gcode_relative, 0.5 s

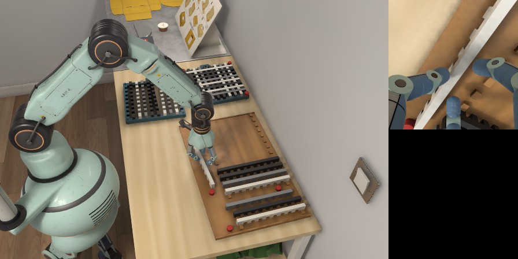R -421 -337 45, 0 0 -100, -63 -78 0, 37, tips 0 -13 147, 29 16 147, -29 17 147. Base. Camera -852 399 1073, 37 -59 -72, -85 -53 0

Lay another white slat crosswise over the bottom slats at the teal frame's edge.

G91 G1 X0.4 Y0.4 Z-8.5 A0.0 B0.0 C0.0 S37.7
